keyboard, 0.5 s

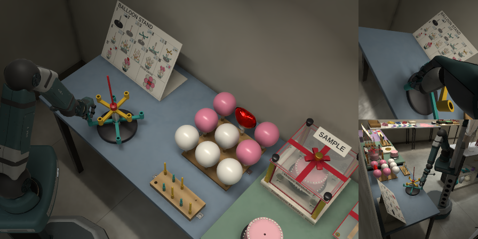R -378 1484 1070, -3 100 -1, 36 2 93, 0, tips 16 38 124, 21 52 125, 4 55 125. Base. Camera 1597, 1 82 58, 100 -1 0

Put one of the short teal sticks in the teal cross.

> f14 x1 middle 0 1 1
